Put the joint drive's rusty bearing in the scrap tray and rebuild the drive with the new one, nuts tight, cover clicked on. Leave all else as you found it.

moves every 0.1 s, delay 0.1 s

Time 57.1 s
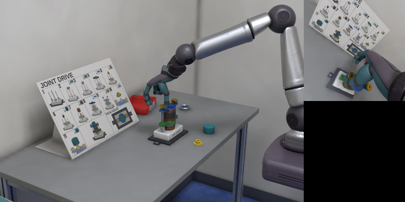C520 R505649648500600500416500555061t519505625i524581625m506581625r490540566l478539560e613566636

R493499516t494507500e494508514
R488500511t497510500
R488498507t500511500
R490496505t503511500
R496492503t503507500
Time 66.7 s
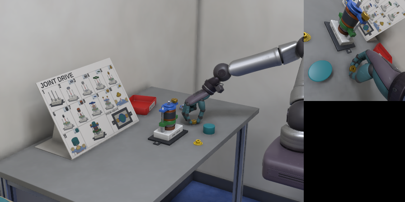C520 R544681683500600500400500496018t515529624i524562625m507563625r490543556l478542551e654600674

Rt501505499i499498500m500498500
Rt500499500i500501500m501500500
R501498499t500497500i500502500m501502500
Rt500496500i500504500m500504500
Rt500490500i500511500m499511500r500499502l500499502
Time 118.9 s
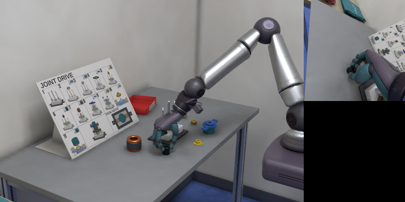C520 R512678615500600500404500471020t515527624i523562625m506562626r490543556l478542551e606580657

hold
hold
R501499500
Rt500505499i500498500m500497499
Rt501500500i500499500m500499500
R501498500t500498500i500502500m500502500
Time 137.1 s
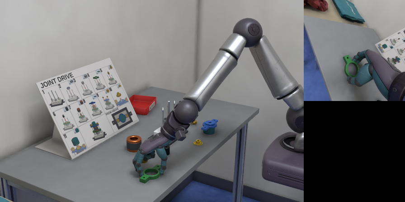C520 R499682576500600500400500496052t515513624i524580626m506580625r490542556l478542551e581575622

Rt500496500i500504500m500504500
Rt500490500i500510500m500511499r500499502l500499501
Rr500497503l501497503
Rt500494500i500505500m500506500r500499506l500498505
Rt500499500r500499504
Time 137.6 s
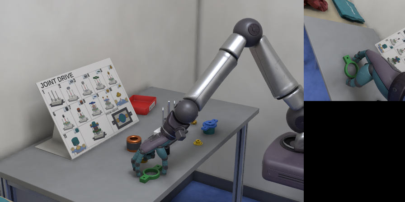C520 R499682576500600500400500496072t515503624i524590626m506590625r490540559l479540553e581575622

Rr500500503l500500502
Rr500500502l501500502
R501496500r500500502
R501491500r500500502
R501481501r500500502l500500502
R502469502r500500502e515493509
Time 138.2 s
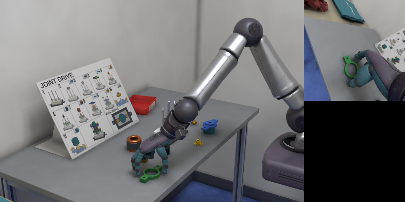C520 R498680576500600500400500496072t515503624i524590626m506591626r490540564l479539557e582574622

R503456508r500500502l500500502
R504445515
R506441526
R509443536
R511450547e543490524
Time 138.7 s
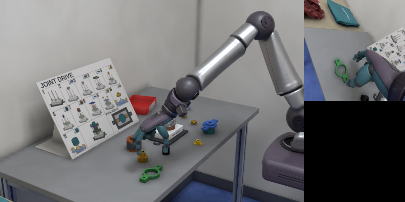C520 R500661581500600500400500496072t515503624i524590626m506591626r490540566l479539560e592570627

R513458555e542494527
R514466560e540498528
R515472564e538500528
R515478566e536504529
R516482568e534507530
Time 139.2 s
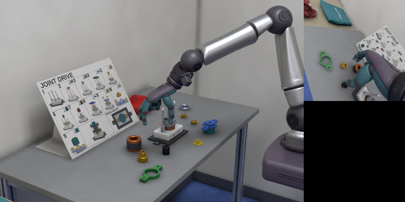C520 R505646604500600500400500496072t515503624i524590626m506591626r490540566l479539560e610567637

R516486568e532511532
R516487568e530514532
R516490568e527517532
R516492567e525518531
R515496563e522519528
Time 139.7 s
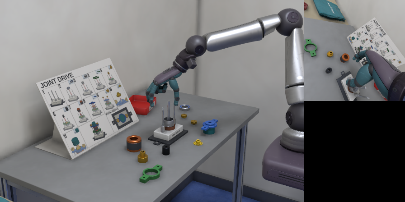C520 R511640632500600500400500496072t515503624i524590626m506591626r490540566l479539560e623571649

R513499557e518518525
R511506546e512516521
R508513533e507513516
R506524520e502511512
R503535509e497509510
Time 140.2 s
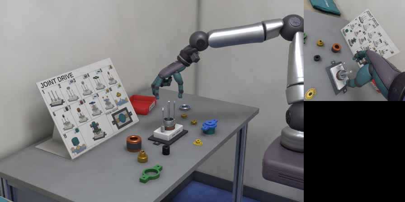C520 R516642652500600500400500496072t515503624i524590626m506591626r490540566l479539560e631578659

R502543503e493508508
R501546500e490507508
R501544499e489507507
R501537499e490506506
R501528499
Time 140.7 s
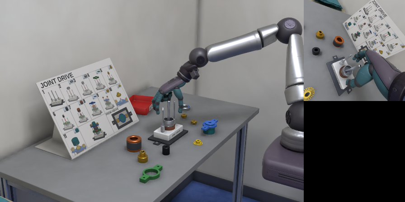C520 R516660654500600500400500496072t515503624i524590626m506591626r490540566l479539560e628581663

R501519500
R501511500
hold
hold
R501500499
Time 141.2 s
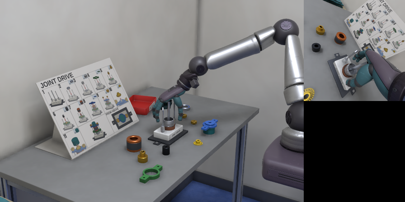C520 R516666654500600500400500496072t515503624i524590626m506591626r490540566l479539560e626583664

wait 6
R501500499t500512500i499489500m500488500
hold
R501501499t500511500i500490500m500488500
Rt500510500i500489500m500488500
Rt500509500i500495500m500494500
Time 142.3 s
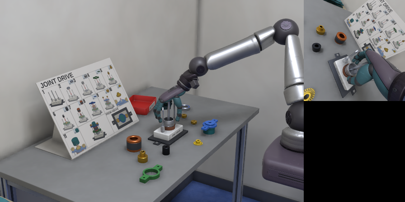C520 R516667654500600500400500496050t515514624i523580626m506579626r490540566l479539560e626583664

Rt500503500i500494500m500494500
Rt500499499i500498499m500498499
Rt501503499i500496499m500496498r500500499l500500499
Rt501509499i499495499m500494498r500500497l501500497
R501498500t501511498i499494499m500494498
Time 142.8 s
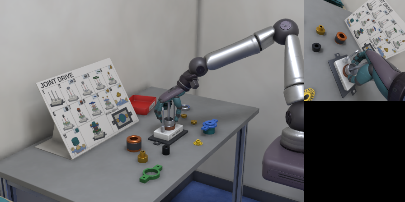C520 R516667654500600500400500496040t515518624i524573625m506573625r490540566l479539559e626583664

R501493500r500500497
R501486500t501511498i500494499m500493498r500500497l501500498
R501473499l500500498
R501461499t500511498r500500497l500500498
R501450499i499494499r500500497l500500498e511493493
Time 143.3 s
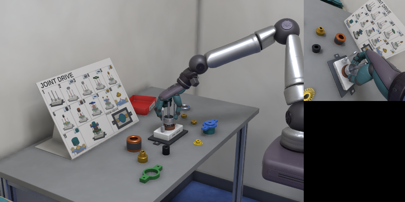C520 R516663654500600500400500496038t515520624i524572625m506572625r490540561l479539555e627582664

R501445500e511493493
R501447500r500501497l500501498e509494493
R500454499e505494493
R495463493e497494493
R488472485m500493499r499501499l500501499e488493492
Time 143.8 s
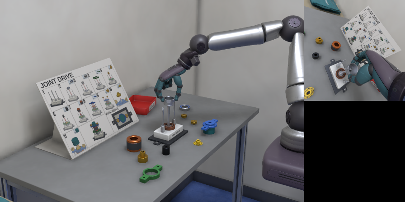C520 R516643654500600500400500496037t515520624i524572625m506572625r490541557l479540552e631579660

R476482471e474492489
R466492460e462492487
R458500451r500502499l500501499e452494484
R454505447e448496482
R453509445e445500481
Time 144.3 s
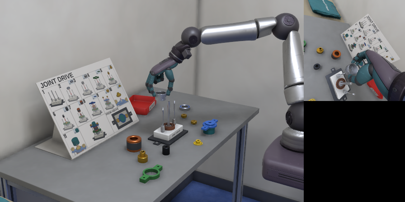C520 R506636642500600500400500496037t515520624i524572625m506572626r490542556l478541551e621576656

R453511445e444504480
R454514445e443508480
R454517446e443511479
R455522448e444515477
R457528450e445518476
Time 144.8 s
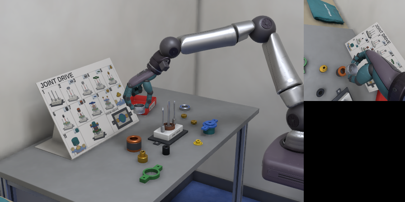C520 R486642620501600500400501496037t515520624i524572625m506572626r490543556l478542551e598578648

R461537454e448522477
R465544458e451524478
R472550467e458525481
R479552475e465524485
R487550485
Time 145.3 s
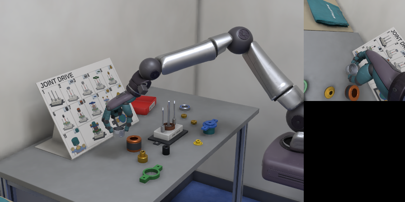C520 R469657602501600500400501496037t515520624i524572625m506572626r490543556l478542551e576586639

R493545491
R498538496
R500530498
R501521499
R501514500
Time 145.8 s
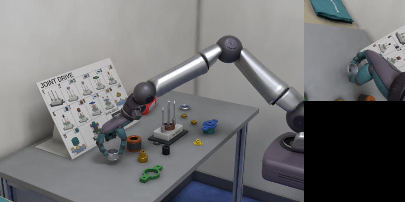C520 R465675597500600500400500496037t515520624i524572625m506572626r490543556l478542551e568593636

hold
hold
hold
hold
hold
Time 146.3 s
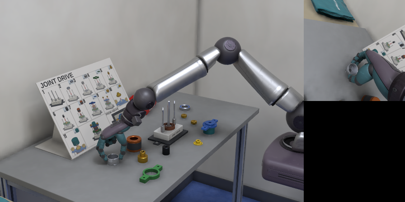C520 R465679597500600500400500496037t515520624i524572625m506572626r490543556l478542551e567594636

hold
R502499501
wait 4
Rt500506500i500497500m500497499
R501498500t499500500i500499500m500499500
Rt500498500i500502500m500502500
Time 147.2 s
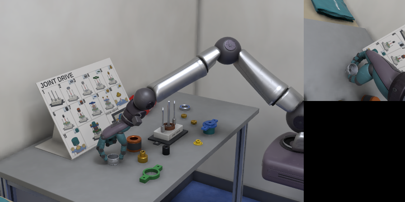C520 R465679597500600500400500496038t515519624i524572626m506572626r490543556l478542551e567594636

Rt500496500i500505500m500504500
Rt500490500i500512500m500513500r500499502l500499501
Rt500484500i500516500m500517500r500500504l501497503
Rt500489500m500513499r500499504l500499504
Rr500498506l500499503
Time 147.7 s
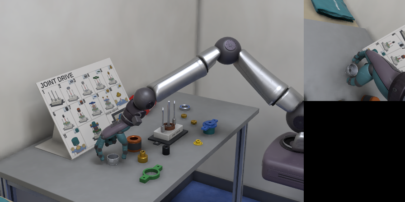C520 R465679597500600500400500496066t514506625i524586626m506587626r490543559l478540553e567594636

Rr500498505l501499505
Rr500500503
Rr500500502l501500504
Rr500500502l500500502
R502496501
R502491501
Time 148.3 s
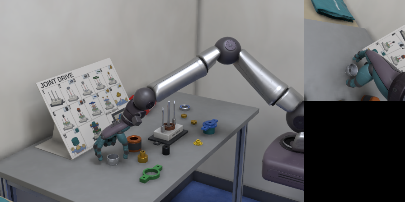C520 R465679597500600500400500496072t514503624i524590626m506590625r490541565l479539559e567594636

R502480501
R502468502499501500500e508494505
R506455506498501500500
R511445513495502500500
R519442522492502499500
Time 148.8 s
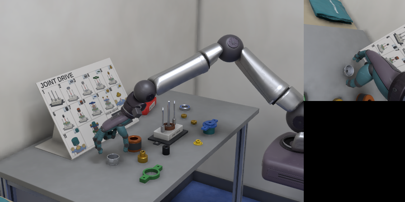C520 R465670598500600499400500497072t514503624i524590626m506590625r490541566l479539560e570591637

R526445531488503499500
R533454538485503499500e544490539
R537463544483504500500e549496545
R540471547482504500500
R542478550481505500500
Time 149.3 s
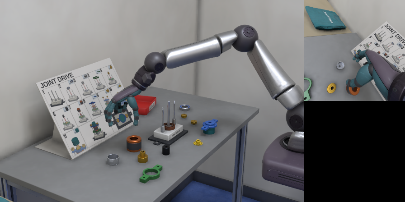C520 R476650609500599483400500501072t514503624i524590626m506590625r490541566l479539560e586585649

R544483550480505500500
R544487551479505500500e555520546
R544489552479505501500e556527545
R544490552479505501500e556532543
R544492551480505502500e555535538
